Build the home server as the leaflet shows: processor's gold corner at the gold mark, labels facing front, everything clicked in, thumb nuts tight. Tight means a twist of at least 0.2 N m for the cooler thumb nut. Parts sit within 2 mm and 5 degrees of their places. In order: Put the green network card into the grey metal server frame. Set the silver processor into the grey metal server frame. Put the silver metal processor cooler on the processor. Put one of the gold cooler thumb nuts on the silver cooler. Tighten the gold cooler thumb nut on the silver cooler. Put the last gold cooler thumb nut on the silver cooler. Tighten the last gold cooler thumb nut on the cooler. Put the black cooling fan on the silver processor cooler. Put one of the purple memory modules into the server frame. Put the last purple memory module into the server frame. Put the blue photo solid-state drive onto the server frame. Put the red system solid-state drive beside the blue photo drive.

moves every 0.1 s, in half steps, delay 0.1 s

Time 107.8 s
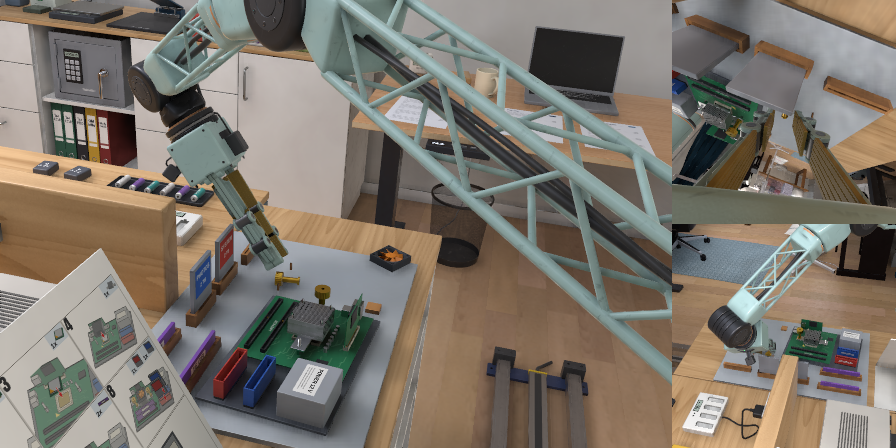C527 R486650522557579476512521597035e498530456

R509526495499496504500
R511530496
R508526497
R504518499
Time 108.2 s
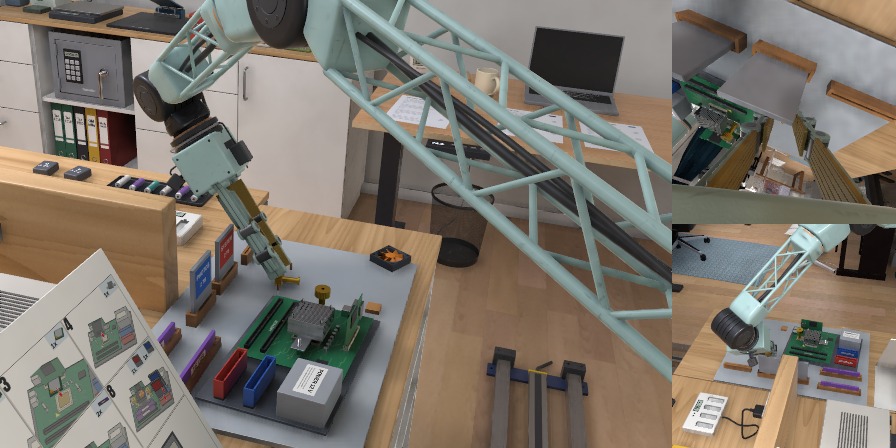C527 R488655521556579477510521597035e499530456

R502508499
hold
R500500500501500502465
hold
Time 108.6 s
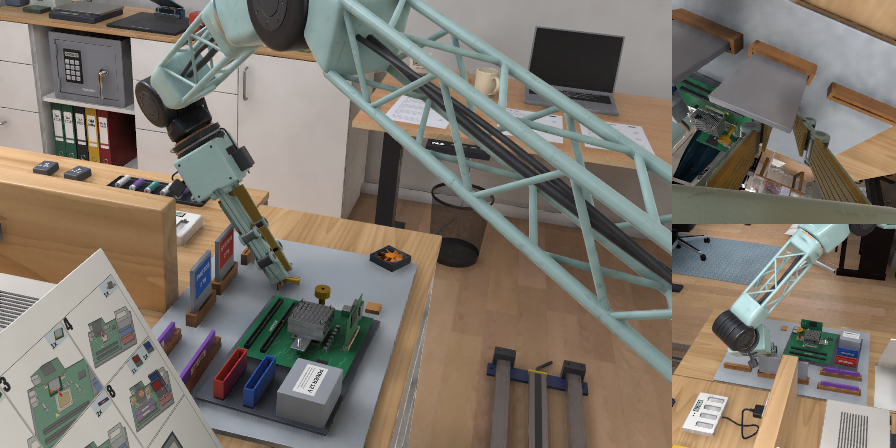C527 R488656521556580477510521597035e499530456

hold
hold
hold
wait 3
R498474501500498500500
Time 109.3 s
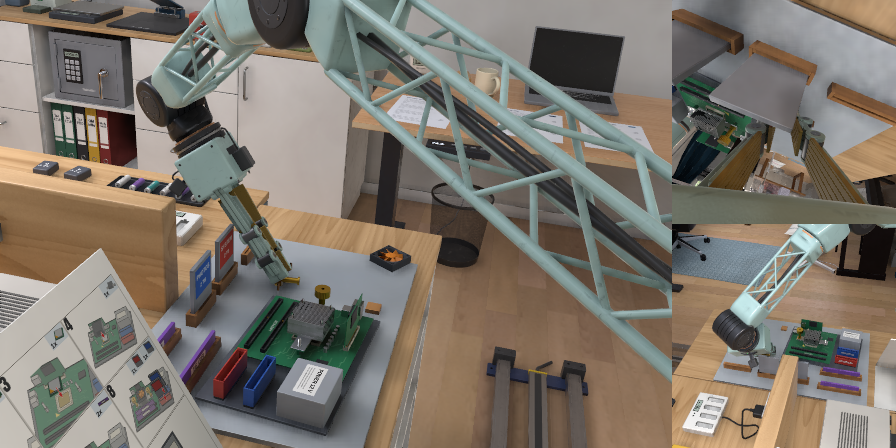C527 R488656521556580477510521597024e499530456

R501450502501498502500
R516436497505492507500
R535444492505488513500
R546446486504484518500
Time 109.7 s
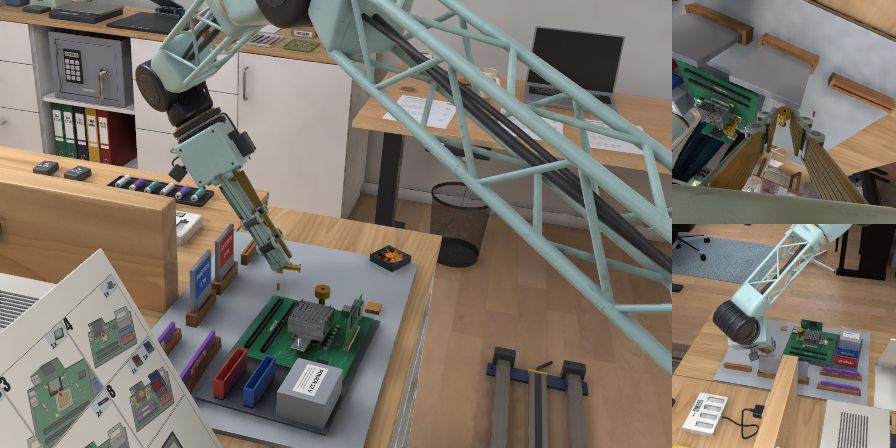C527 R490647521555582481505520598024e503514453

R546446480501474516500
R543448472500462513500
R534460469495450504500
R525472468491442499500
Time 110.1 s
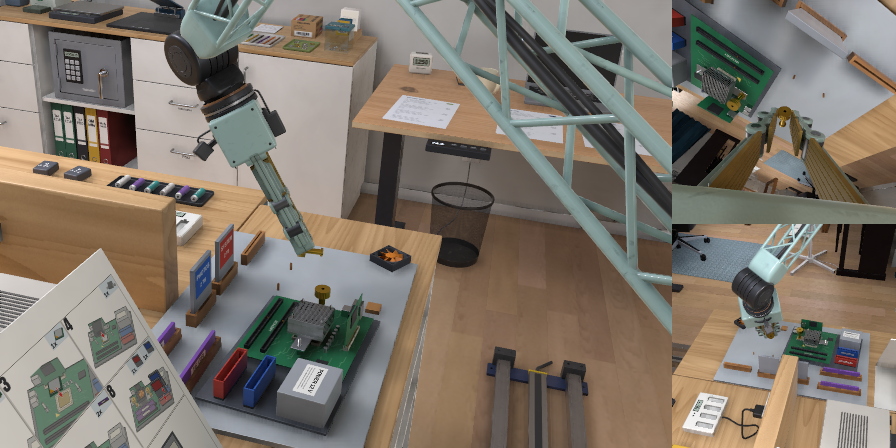C527 R500637516548587494480517596024e511488443

R518482466489438493500
R517482462489436493500
R512486462489436493500
R510486461488438491500
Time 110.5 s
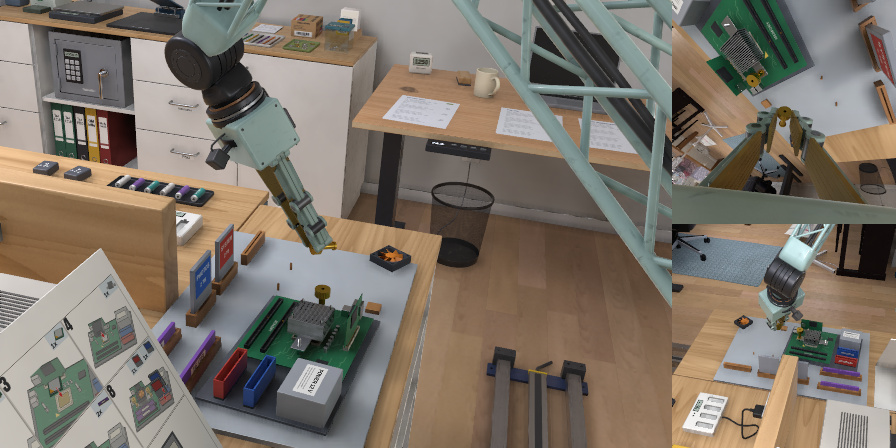C527 R504633509550586511440525576024e511474432

R506490464485438488500
R505492466482438485500
R503496467479438482500
R501496466481438481500
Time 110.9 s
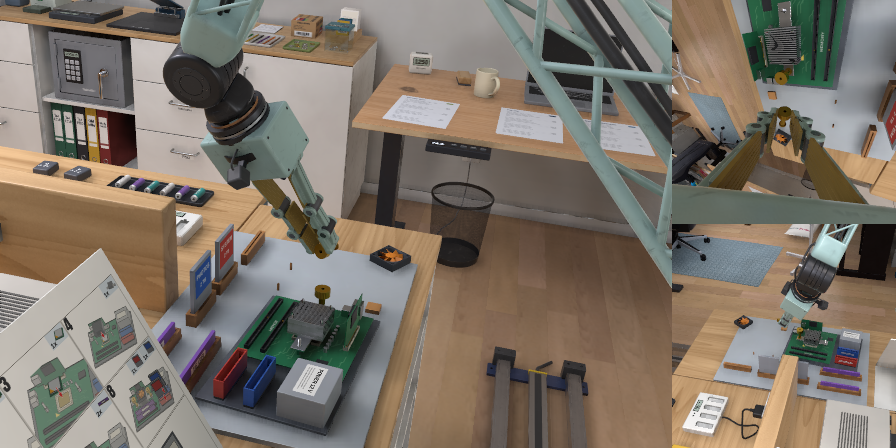C527 R505631501548584525415537538024e510466423

R500498464481438483500
R500498464481438483500
R500496464481438483500
R500498464481438481500
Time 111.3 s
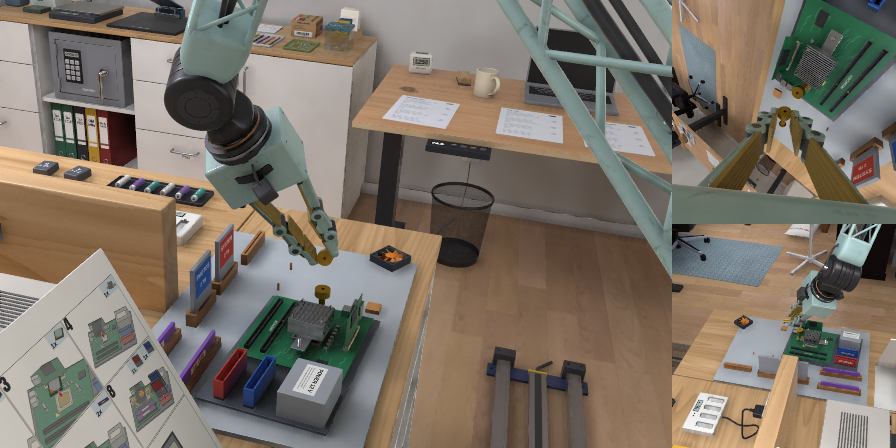C527 R506631494545582537414551491024e509461416

R498498465481440477500
R498500469481440471500
R498502469480442467500
R497502467482444466500
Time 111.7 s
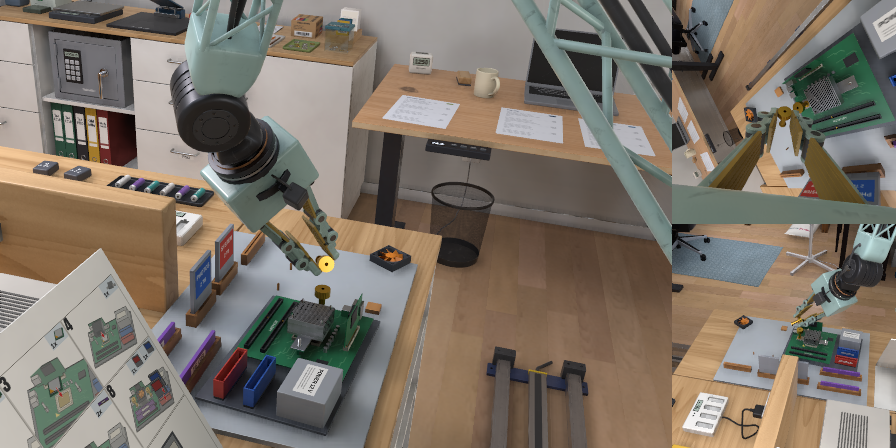C527 R505631487541579545439561449024e507458410

R497500467482444468500
R495500468484442467500
R495502468484440467500
R493504468484440467500
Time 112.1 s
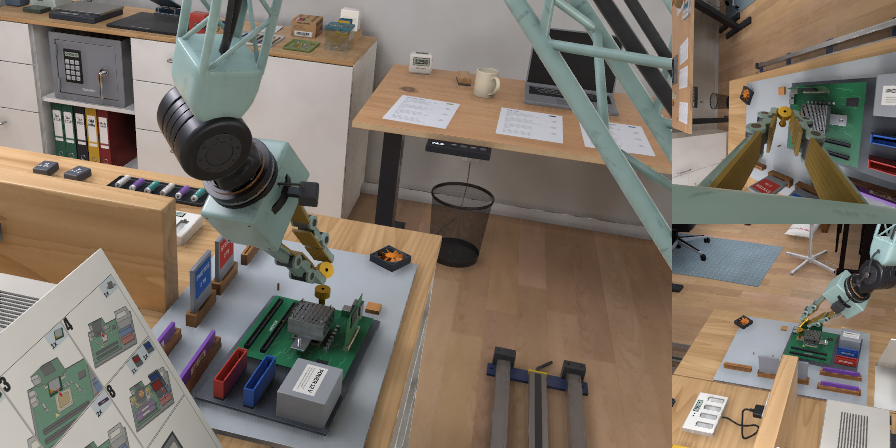C527 R505631480538576553483562424024e504457405

R495504468484444465500
R495506468485446463500
R493508467488448460500
R491508467493448456500
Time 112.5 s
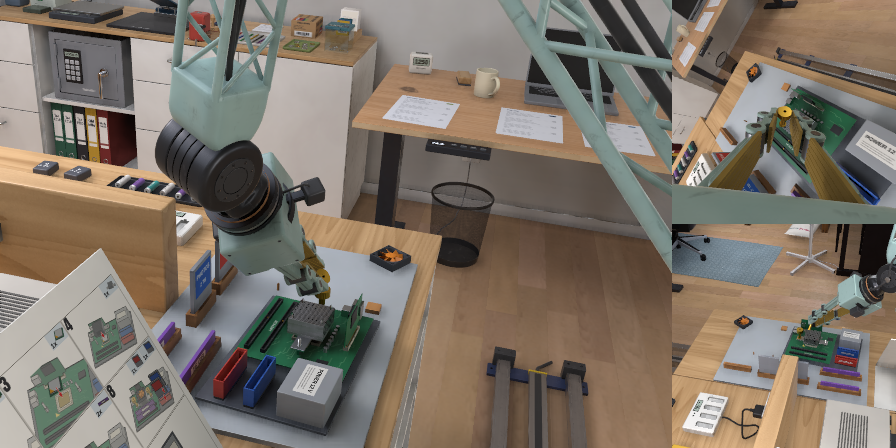C527 R503632473533572560532552420024e499458401

R491508469495448455500
R491510469495448455500
R491510469493450456500
R489510470494450458500
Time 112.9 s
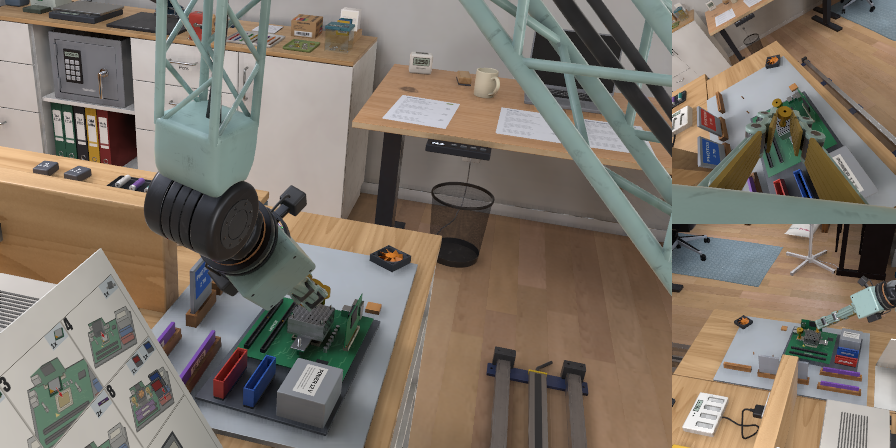C527 R501634466530565570574531440024e490463396

R490512472494448458500
R491518475494450460500
R496528482497470473500
R499538490500488487500
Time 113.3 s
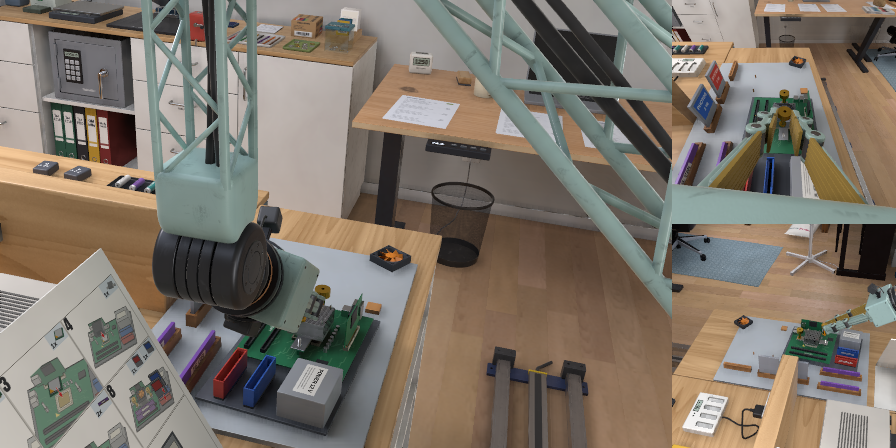C527 R499637461522560577595503470024e482469395

R498528494
R499512498
hold
hold
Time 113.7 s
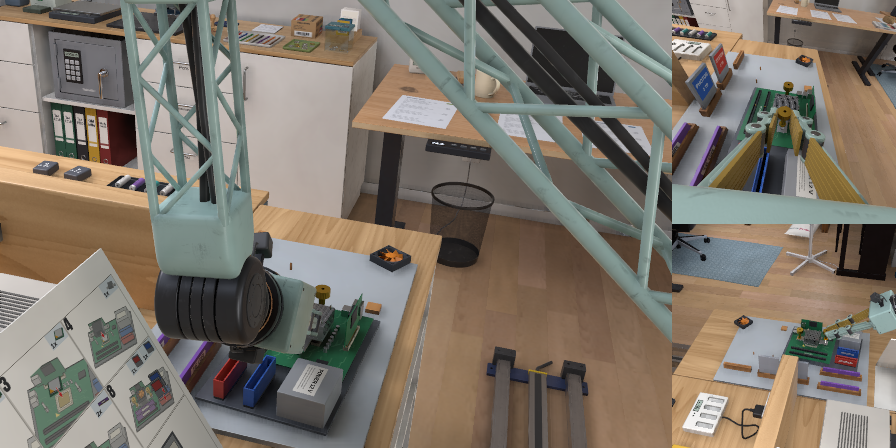C527 R499642460522559578596500472024e479473395

R500502500
R500504500502498499500
R500510500
R500514500
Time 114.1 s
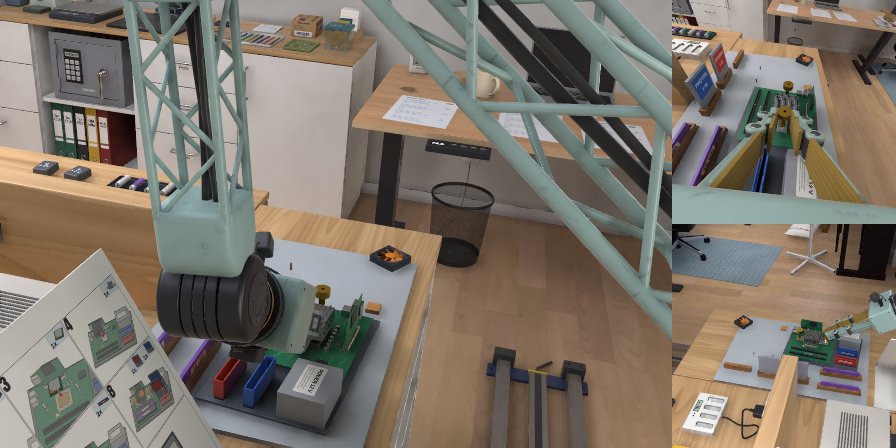C527 R499642460522559578596500473024e478475396

R500518500
R500518500
R500512500
hold
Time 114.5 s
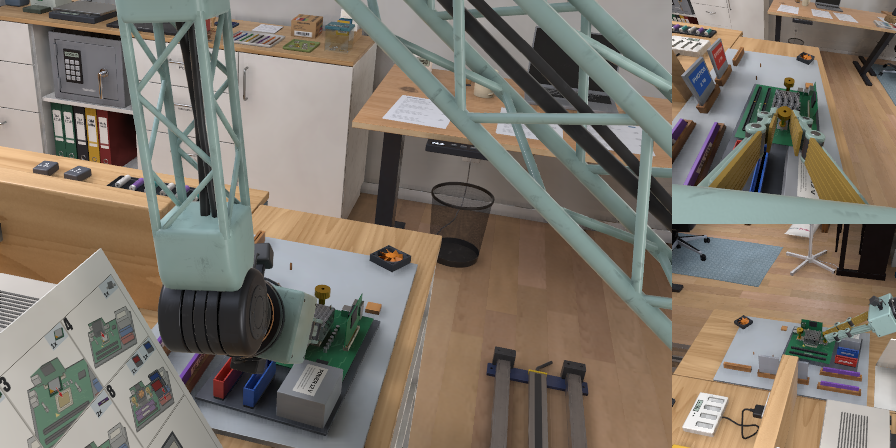C527 R499646460522558578596500473024e475479397

hold
R500504500498500501510
hold
hold
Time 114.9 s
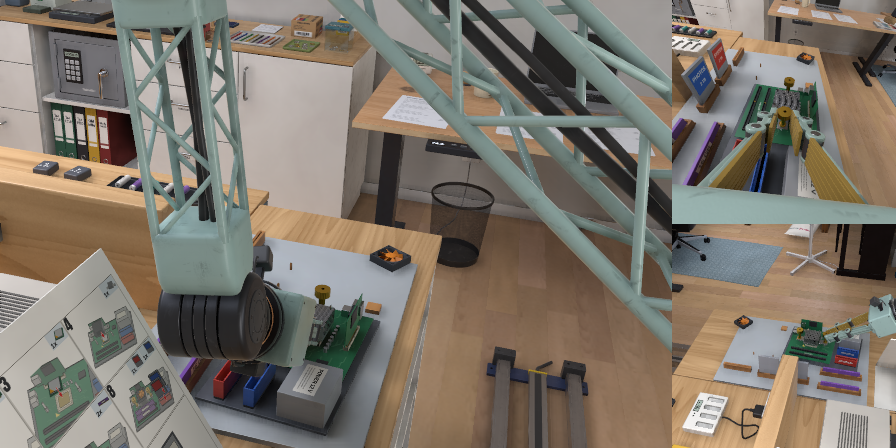C527 R499646460522558578596500473024e475479397

hold
R502500499
hold
R500486500
